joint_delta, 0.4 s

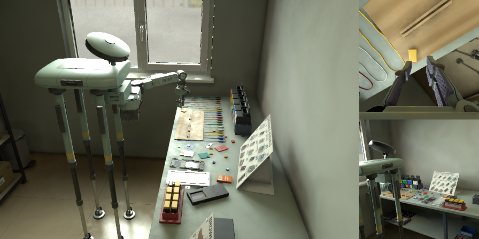R joints -99 93 84 73 87 97 59, 514 541 848, 0 -2 -100, -56 -83 1, 35. Torso joints 609. Base. Camera 639 -1603 1809, -6 89 -46, 100 6 0

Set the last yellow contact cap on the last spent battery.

R518487515450518479536500 B500500500
